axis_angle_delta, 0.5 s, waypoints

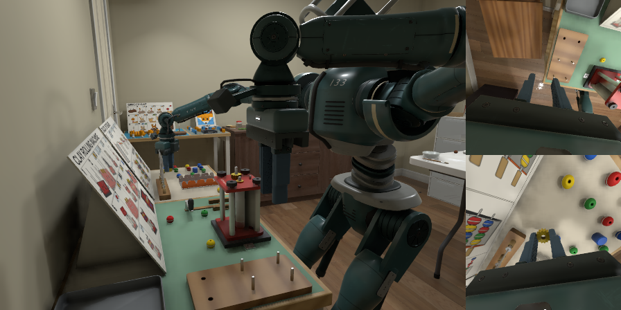R 534 -495 48, 0 -1 -100, -64 -77 1, 24. L 454 370 227, 0 0 -100, -2 -100 0, 33. Base. Camera 633 746 372, -29 -93 -22, -95 30 -1

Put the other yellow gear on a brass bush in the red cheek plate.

right position: -1.7 7.9 7.0; rotation: 0.03 0.01 1.00 16.1; gripper: 0.0
left position: 0.0 0.1 -0.1
base: 0.0 0.0 0.0
